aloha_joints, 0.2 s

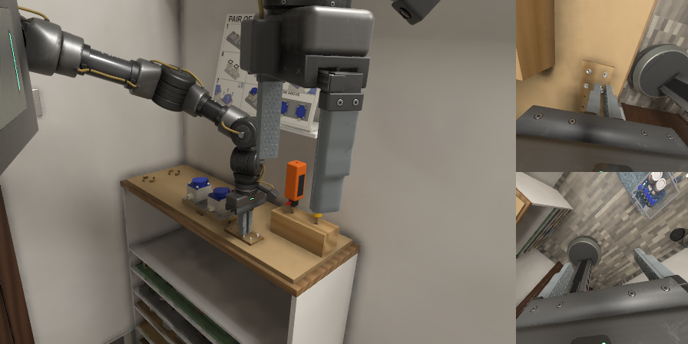R joints -28 136 36 114 -71 35 145, 442 -396 467, 0 0 -100, 0 -100 0, 110. L joints 73 16 -102 56 -66 -4 68, 598 212 46, 1 0 -100, -89 -46 0, 8. Torso joints 918. Base. Camera 316 -661 570, 32 88 -35, 95 -32 5
[1.270, 0.286, -1.788, 0.979, -1.156, -0.078, 1.185, 0.07, -0.482, 2.366, 0.634, 1.992, -1.242, 0.613, 2.536, 1.00, 0.918, 0.000, 0.000, 0.000]

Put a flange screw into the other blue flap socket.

[1.341, 0.337, -1.790, 1.149, -1.202, -0.120, 1.136, 0.00, -0.480, 2.365, 0.634, 1.995, -1.242, 0.613, 2.538, 1.00, 0.918, 0.000, 0.000, 0.000]
